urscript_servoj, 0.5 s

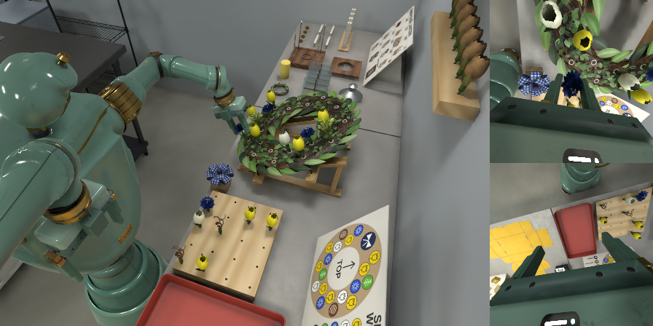R joints 132 42 -80 117 -99 136 -147, 307 -164 432, 0 0 -100, 0 100 0, 110. L joints 131 111 -118 132 105 -95 -38, 346 455 190, 40 -2 -92, 92 1 40, 34. Torso joints 362. Base. Camera 662 -338 971, -24 62 -75, 94 35 -1
servoj([2.3109, 0.7387, -1.3879, 2.0365, -1.7302, 2.3668, -2.5734]) # right
rq_move(0) # right
servoj([2.2848, 1.9448, -2.0574, 2.3022, 1.8327, -1.6661, -0.6677]) # left
rq_move(177) # left
set_torso([0.362])
set_base([0.000, 0.000, 0.0000])

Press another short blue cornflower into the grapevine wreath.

servoj([2.3018, 0.7407, -1.3883, 2.0432, -1.7310, 2.3592, -2.5669]) # right
servoj([2.3254, 1.9244, -2.2209, 2.2631, 1.6940, -1.5432, -0.7031]) # left
rq_move(181) # left
set_torso([0.365])
set_base([0.000, 0.000, -0.0002])
